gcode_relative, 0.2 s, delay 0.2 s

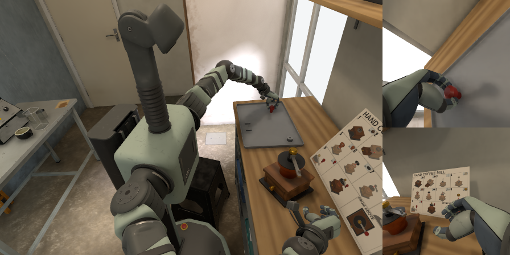R 501 -34 190, -16 83 -53, 98 19 2, 30, tips 12 18 104, 18 61 105, 3 61 105, -10 61 102. L 396 726 38, -1 0 -100, -92 -39 1, 24, tips 13 -22 104, 20 -58 105, 5 -58 105, -9 -34 51. Base. Camera 328 -438 780, -30 74 -61, 95 29 -12

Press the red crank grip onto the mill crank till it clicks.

T1 G91 G1 X0.0 Y0.0 Z0.0 A0.0 B0.0 C0.0 S29.9
T2 G91 G1 X0.0 Y0.0 Z0.0 A0.0 B0.0 C0.0 S9.1
T2 M100 (ring) 0.0 -0.8 -1.6
